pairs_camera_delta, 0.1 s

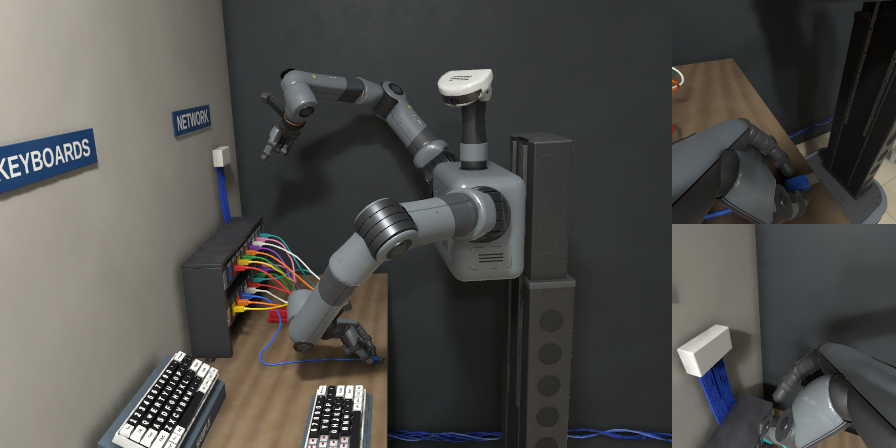R -191 -192 1701, -50 83 26, 8 -25 96, 10, tips 26 28 124, 25 64 124, 6 44 75, -13 40 67. L 75 317 1418, 56 83 4, -23 20 -95, 10, tips 25 -29 124, 25 -66 124, 6 -43 75, -13 -40 67. Base. Camera 674, -5 -97 -25

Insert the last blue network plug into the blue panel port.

R: position x=+0 y=+0 z=+0 grip=-1 thumb thumb_x=+0 thumb_y=+0 thumb_z=+0 index index_x=+0 index_y=+0 index_z=+0 middle middle_x=+0 middle_y=+0 middle_z=+0 ring ring_x=+0 ring_y=+0 ring_z=+0 | L: position x=+0 y=+0 z=+0 rotation rx=-0.1 ry=+0.0 rz=+0.0 grip=+1 thumb thumb_x=+0 thumb_y=+0 thumb_z=+0 index index_x=+0 index_y=+0 index_z=+1 ring ring_x=+0 ring_y=+0 ring_z=+0 | base forward=+0 left=+0 turn_left=+0.0
